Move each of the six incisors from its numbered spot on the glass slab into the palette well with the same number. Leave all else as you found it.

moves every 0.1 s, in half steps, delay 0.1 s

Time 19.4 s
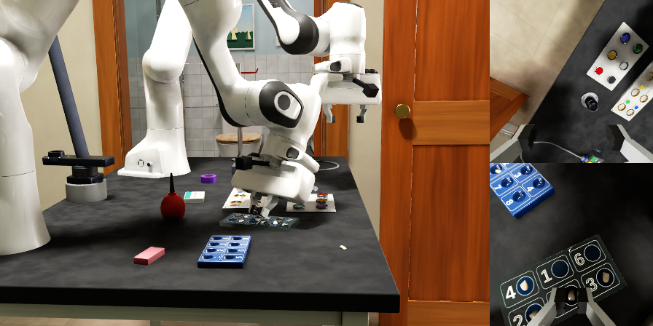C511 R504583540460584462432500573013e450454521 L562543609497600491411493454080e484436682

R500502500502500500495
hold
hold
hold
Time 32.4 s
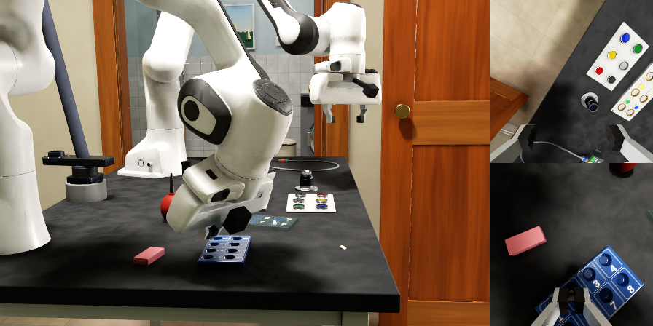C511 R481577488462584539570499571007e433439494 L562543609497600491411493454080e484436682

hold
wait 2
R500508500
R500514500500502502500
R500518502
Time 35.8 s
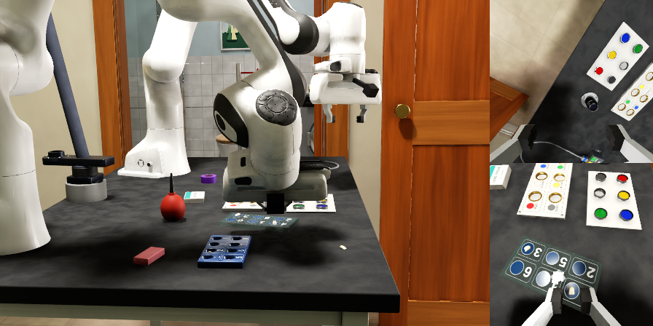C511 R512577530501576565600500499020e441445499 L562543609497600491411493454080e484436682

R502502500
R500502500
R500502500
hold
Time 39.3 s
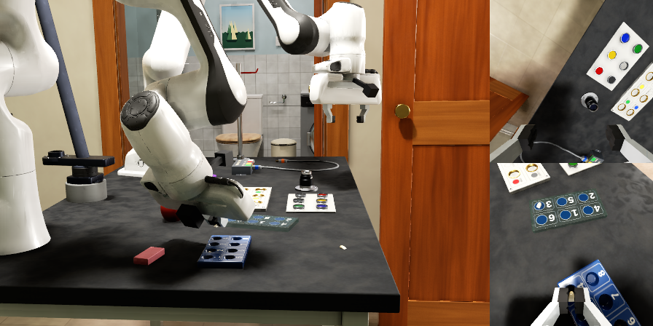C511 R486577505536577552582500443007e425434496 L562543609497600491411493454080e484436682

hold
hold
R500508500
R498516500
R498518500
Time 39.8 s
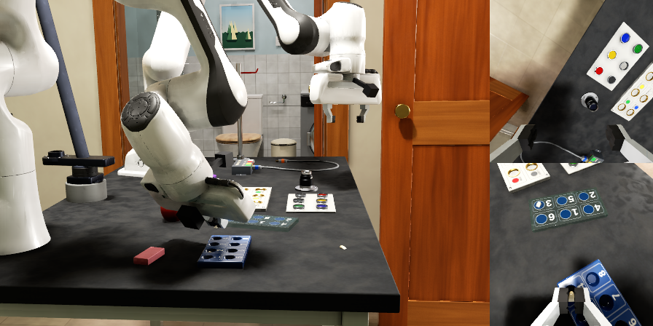C511 R486578505536578552582500443007e426434496 L563543609497600491411493454080e484436682

R500516498
R500514500
R500508500
hold
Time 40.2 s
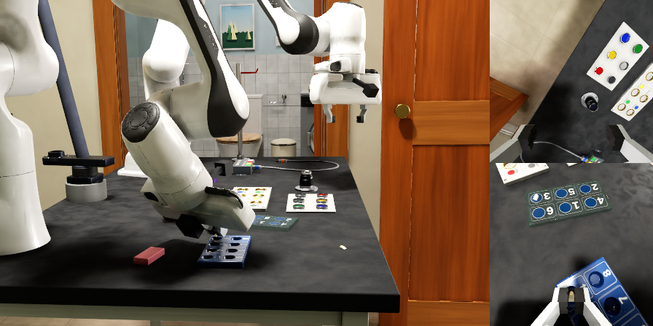C511 R485582505536577552582500443007e429436494 L562543609497600491411493454080e484436682

R500500500500502500513
R500500500
hold
hold
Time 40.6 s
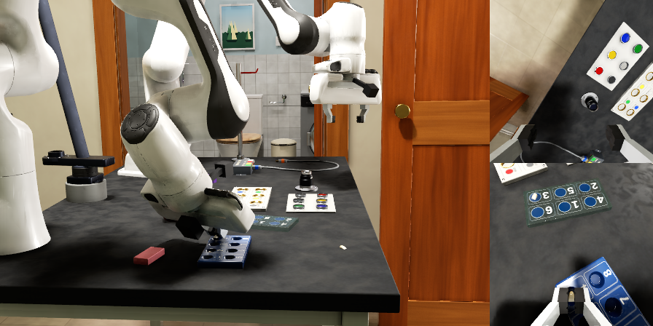C511 R485582505537577552581500442009e429437494 L563543609497600491411493454080e484436682

hold
hold
R505488505495504503500
R514476512493508505500
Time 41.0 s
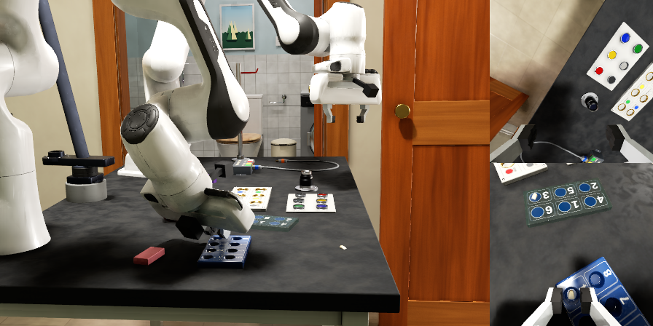C511 R485582505537577552581500442020e429437494 L562543609497600491411493454080e484436682

R528470529486512510500
R540472545482518513500
R547476560479520515500
R544486567481522517500
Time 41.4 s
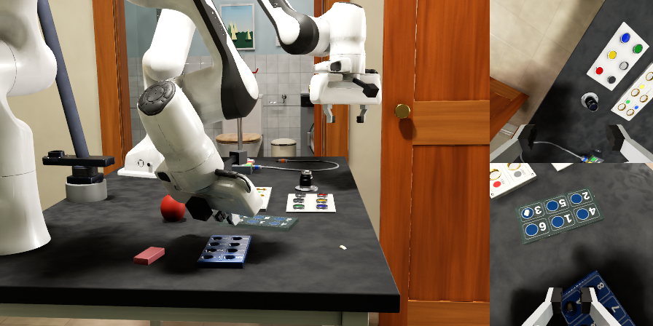C511 R491576511535584541575500434020e427434502 L563543609497600491411493454080e484436682

R539492577486522514500
R530494579491522509500
R514500579495522503500e522514552
R498504577501520496500e511510574
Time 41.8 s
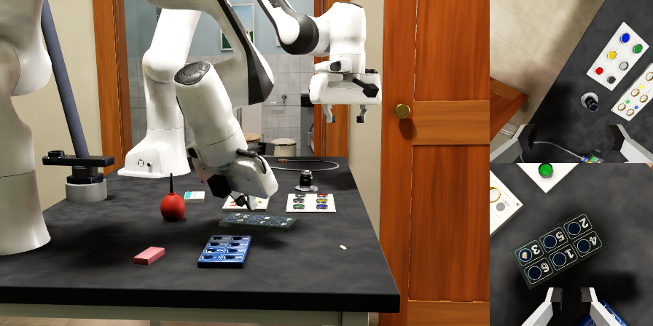C511 R500574526531591526562501422020e432436510 L562543609497600491411493454080e484436682

R487508571505518491500e493504588
R480512562508516487500e482500580
R479514547508514487500e483502556
R483512530505510491500e489502535
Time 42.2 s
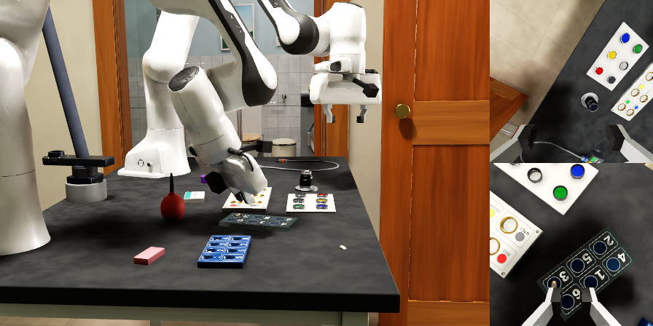C511 R498576542540589523550500414020e432438527 L563543609497600491411493454080e484436682

R488512514505506497500
R495508507502502498500
R498504502
R498502502
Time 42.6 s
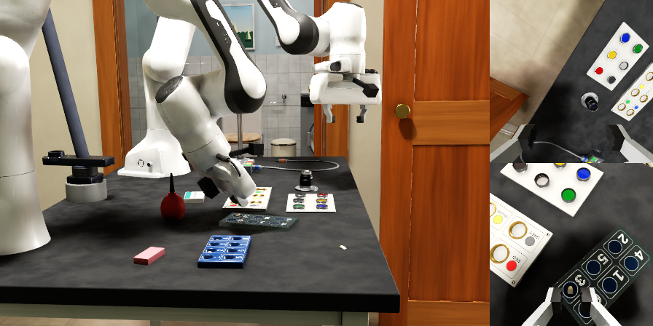C511 R496578546546586523546500411020e431438532 L562543609497600491411493454080e484436682

R500502500
hold
hold
R498508500500500500493
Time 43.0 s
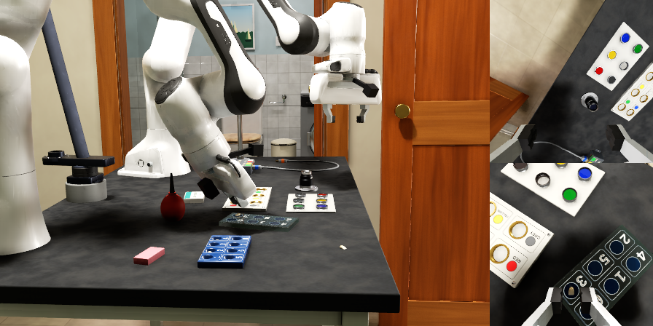C511 R495578546546586523546500411020e431439532 L562543609497600491411493454080e484436682

R498518500500498500500
R498520500
R500516500
R500512500
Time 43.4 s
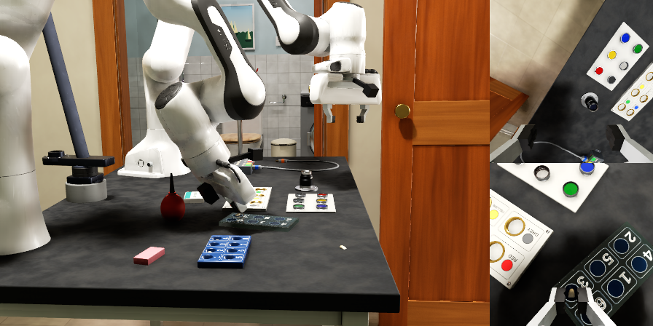C511 R495581546546586524547500412013e433440533 L562543609497600491411493454080e484436682

R500508500
hold
R500502500
hold
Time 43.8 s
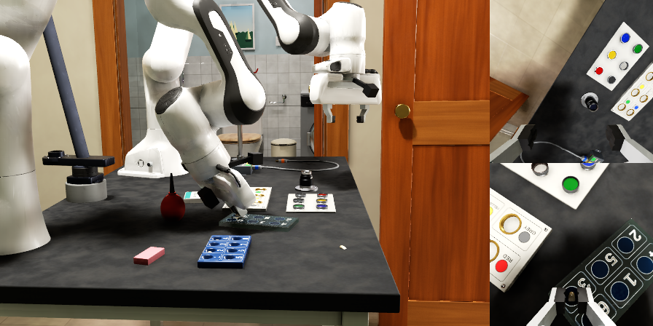C511 R495583546546586524547500412013e434441534 L562543609497600491411493454080e484436682

R500500500500500500495
hold
hold
hold
R500500500500500500497
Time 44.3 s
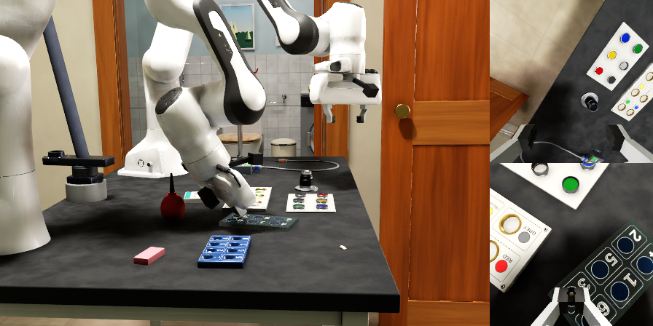C511 R495583546546586524547500412007e434441534 L562543609497600491411493454080e484436682

hold
hold
R499486494
R496474483
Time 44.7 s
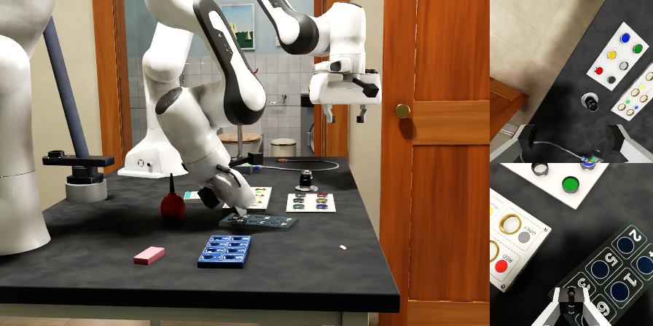C511 R495583546546586524547500412006e434441534 L562543609497600491411493454080e484436682

R493466465500504500500
R488468444502508498500
R488472421503510496500
R484480408503514496500
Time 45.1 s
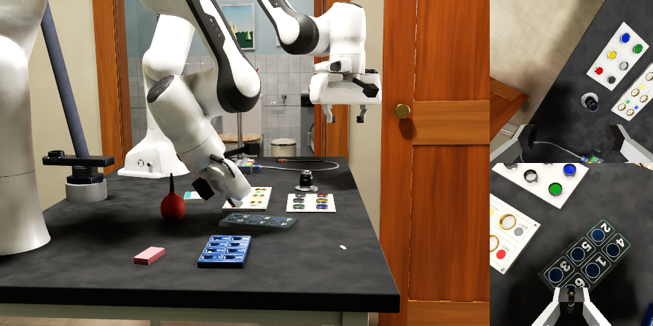C511 R493576536548585523543500410006e429436528 L562543609497600490411493454080e484436682

R483488402503518494500
R483494400501522492500
R482498404501524492500
R484502408503526492500
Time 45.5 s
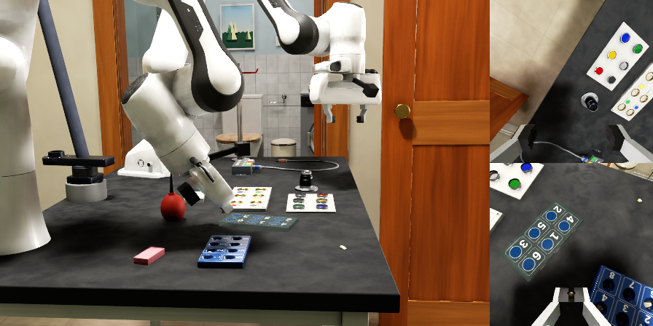C511 R489574515555582517530500404006e424432520 L562543609497600490411493454080e484436682

R486506421503524492500
R488510435501520494500
R493512454499516494500
R495512469501512496500
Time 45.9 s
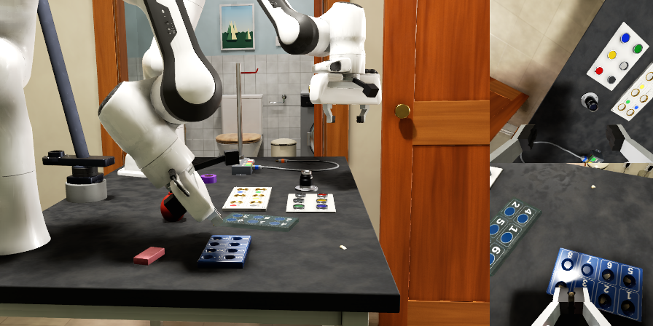C511 R486575499561579508513500401006e424431514 L562543609497600491411493454080e484436682

R496510483500506498500
R499506494
R500504498500502500500
R500502500
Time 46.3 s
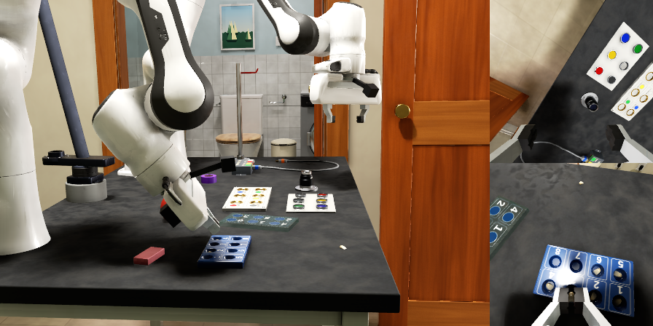C511 R485577496563578506509500400006e426433513 L562543609497600491411493454080e484436682

hold
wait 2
R500506500
R500514500
R500518500
